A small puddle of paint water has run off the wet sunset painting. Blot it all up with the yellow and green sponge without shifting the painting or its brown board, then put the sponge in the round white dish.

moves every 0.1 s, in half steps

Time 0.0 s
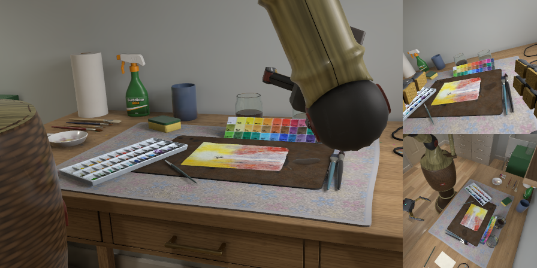C516 R544537436512507599595529487132e486441381

R498496502
R489500519498496502497
R478506546496492503493
R464514574493486505500
R456518593491482507490
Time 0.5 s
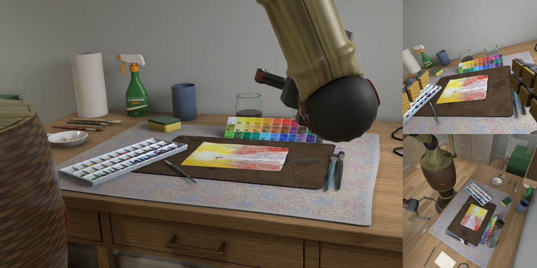C516 R539540446505510599595531492124e487440386

R452520601491480509500
R450520602489480507495
R448522602489478505500
R448520602490478503495
R450520602488478500500
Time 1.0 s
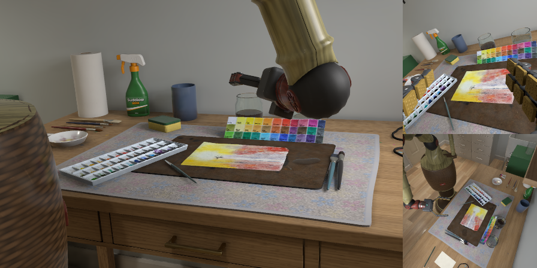C516 R527546473485519597593536507113e489439404

R450520602488476498494
R450520602488476496500
R450522602488476496493
R450520602491478495500
R452520601491478493494
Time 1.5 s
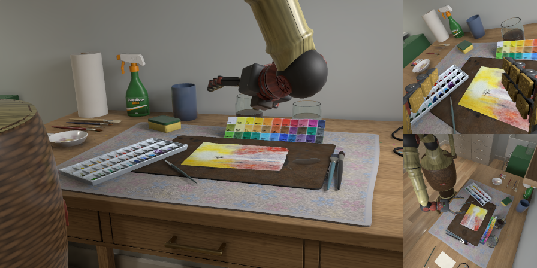C516 R516552497468528590591535522103e488440425

R452520601491478491500
R452520601491478489495
R452520601493478489500
R453520599494478487495
R455520599494480487500
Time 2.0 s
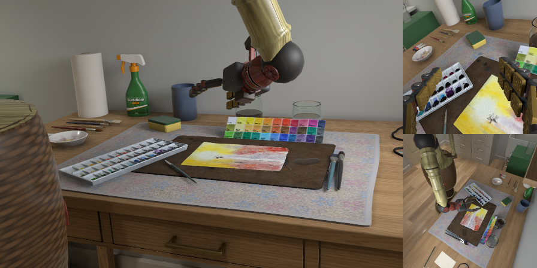C516 R504558524453538580588529538092e484443446

R453520599496480485496
R455520599496480485500
R455518599498482486500
R455518599498484484500
R455520599500484484500
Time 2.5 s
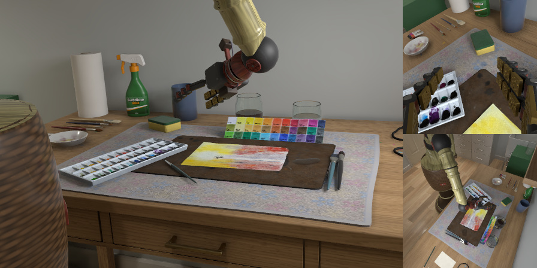C516 R492564550445547569583520552088e477449465

R455518599500484482500
R455522599502486482500
R457516597502488482500
R458518591502488484500
R465514580504490484500
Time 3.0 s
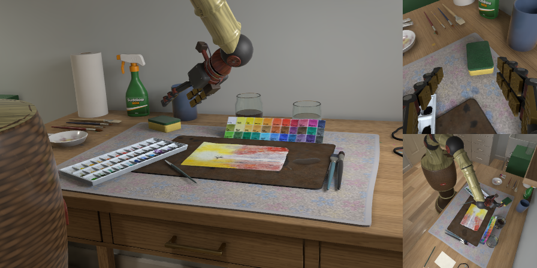C516 R480571579443556561576507565088e468456481

R471512567506492487500
R477508551505496491500
R483504538503498492500
R489500521
R495498507
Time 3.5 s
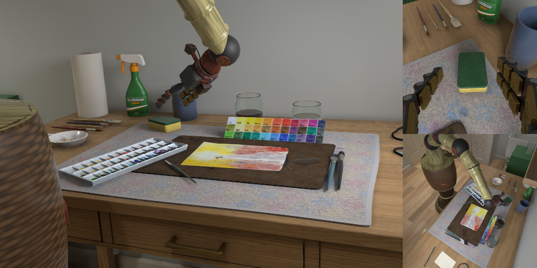C516 R475573590445558560574501568088e463461488

R500496500502500498500
hold
R499496496500500500500
R499496496
hold
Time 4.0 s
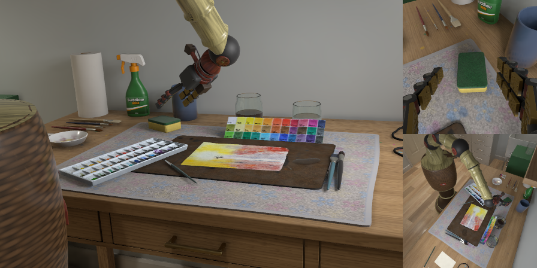C516 R475574590445558560573500568088e463462488

hold
hold
hold
R497492496
hold
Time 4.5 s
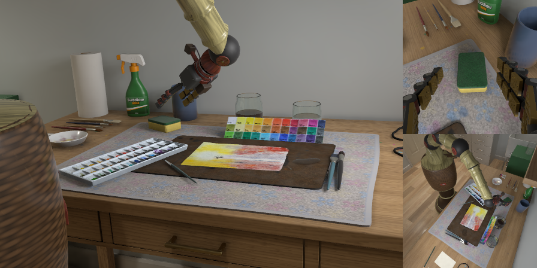C516 R475573590445558560574500568088e463461488

R499492496
hold
hold
R488512513
R476528527
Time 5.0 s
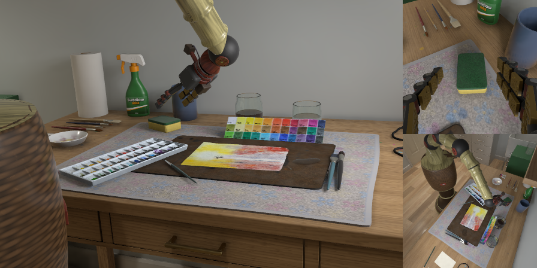C516 R474575592445558560573500568088e463462489

R469542534
R472542533
R477538525
R482532518502500498489
R487522510
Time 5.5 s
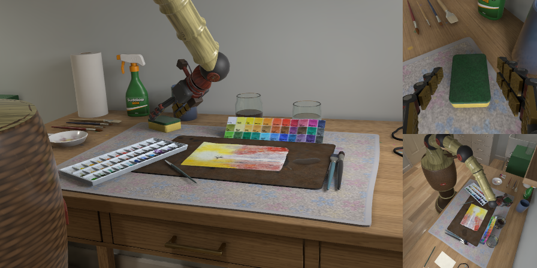C516 R468586599444558559573500568088e460473494

R489516505
hold
R496500497
hold
R498496498500500500475
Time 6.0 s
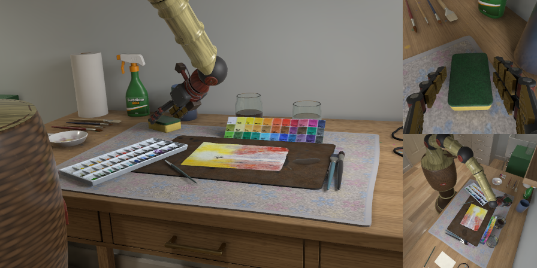C516 R467588600445558560573500568076e459475495

hold
hold
hold
hold
hold
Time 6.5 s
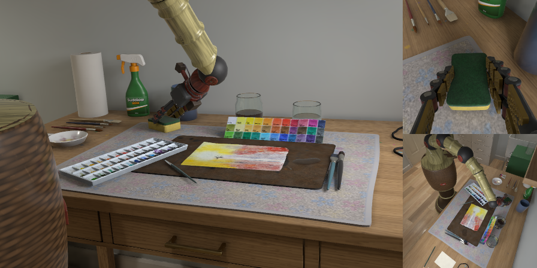C516 R467587600445558560573500568053e460475495

hold
hold
hold
R505466491
R514436482500502502500
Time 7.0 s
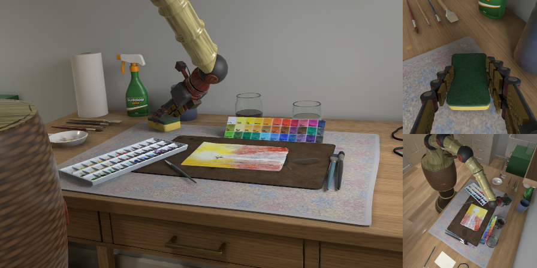C516 R468584599445558560573500568053e460474495

R528406469502512502500
R538402457504520503500
R552410442503526504500
R564430430501528506500
R573454423501530506500
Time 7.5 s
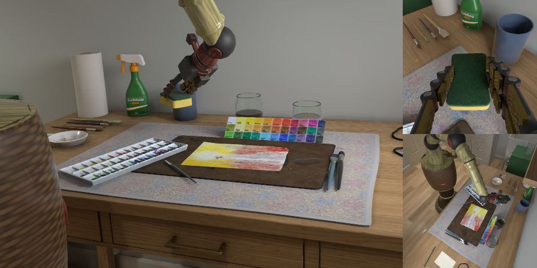C516 R480564586456555571586502551053e462451483

R579472420501532506500
R580488414499534506500
R580496414497534504500
R580500414498534502500
R580500414500534502500
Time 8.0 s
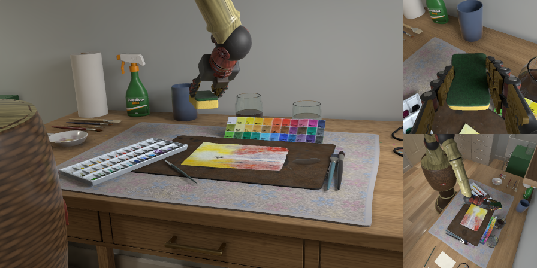C516 R502563564478554581597505523053e467441468

R580502412500534502500
R580502412498534502500
R580502412498534500500
R582502414498534498500
R582502414498534498500
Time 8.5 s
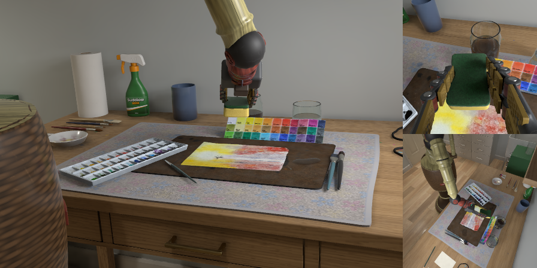C516 R523564542503554584600506493053e472438455

R582502414497532496500
R580504412497532496500
R580508412497532496500
R580514414497532496500
R579524418497530496500
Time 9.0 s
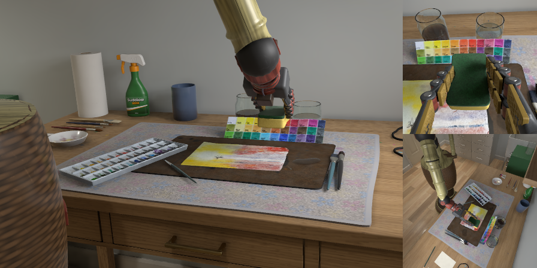C516 R544567519527556578594502466053e475437444

R570538425496528497500
R561548435494524499500
R542552453496518499500
R528550467496514499500
R515542480
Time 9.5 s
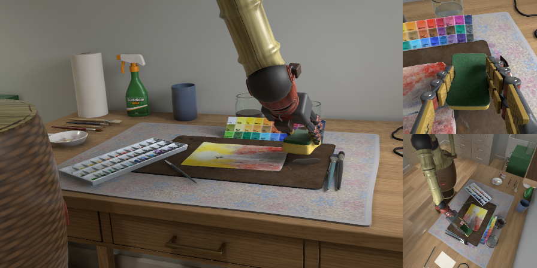C516 R556580506540558571587501451053e481446440

R509526489498504498500
R503512494
hold
hold
hold
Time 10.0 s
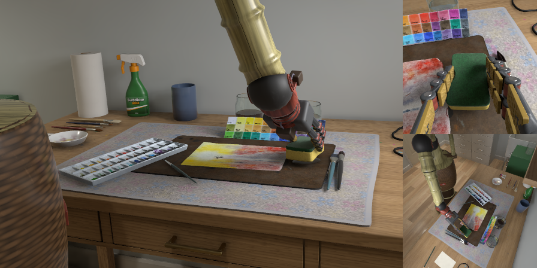C516 R557583506541558570587500450053e482449440

hold
hold
R498498500
hold
hold
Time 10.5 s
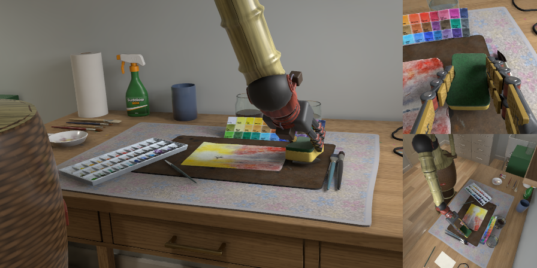C516 R557583506541558570587500450053e482450440

hold
hold
R501500496
R501504494
R501504494
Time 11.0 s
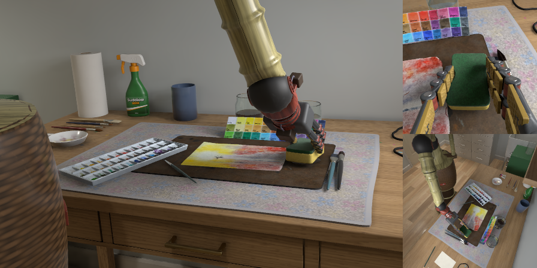C516 R557584505541558570587500450053e483450440

R501502496
R499500496
hold
R498498498
hold
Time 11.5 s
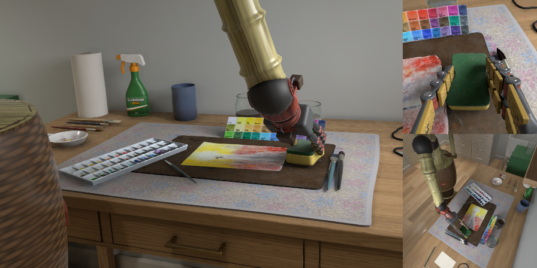C516 R557585505541558570587500450053e483451439

R498500498
R498500498
R498500498
hold
R498500498
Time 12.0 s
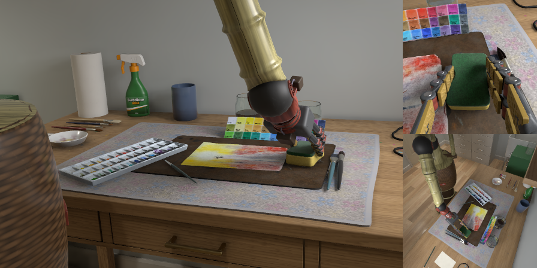C516 R557586505541558570587500450053e483452440

hold
R498500498
R500500498
hold
R498500498
